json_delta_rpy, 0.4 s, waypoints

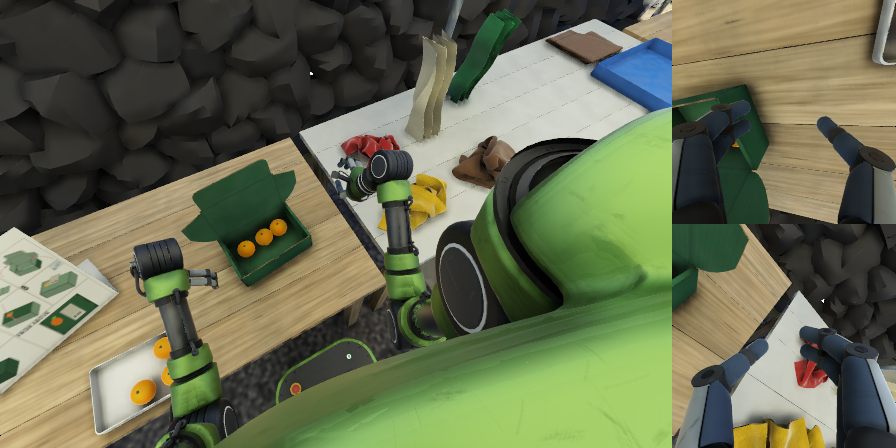R 556 -305 1020, 83 -2 -55, 43 -60 68, 34, tips 0 -26 146, 12 25 146, -12 25 147. L 474 193 911, 2 -24 -97, 21 95 -23, 74, tips 0 46 145, 12 -45 146, -12 -45 146. Base. Head -29 60. Camera 91 -32 1669, 43 -24 -87, -48 -88 0

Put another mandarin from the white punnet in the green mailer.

{"right": {"position": {"x": -0.2, "y": 0.3, "z": 0.2}, "rotation": {"roll": -0.1, "pitch": 0.0, "yaw": 0.0}, "thumb": {"thumb_x": 0.0, "thumb_y": -0.3, "thumb_z": 0.1}, "index": {"index_x": 0.0, "index_y": 0.3, "index_z": 0.5}, "middle": {"middle_x": 0.0, "middle_y": -0.1, "middle_z": 0.1}}, "left": {"position": {"x": -83.5, "y": 151.7, "z": -4.4}, "rotation": {"roll": -9.4, "pitch": 5.2, "yaw": 20.8}, "grip": 0.59, "thumb": {"thumb_x": 0.0, "thumb_y": -0.2, "thumb_z": 0.0}, "index": {"index_x": 0.0, "index_y": 0.1, "index_z": 0.0}, "middle": {"middle_x": 0.0, "middle_y": 0.2, "middle_z": 0.0}}, "base": {"forward": 0.0, "left": -0.1, "turn_left": 0.0}}
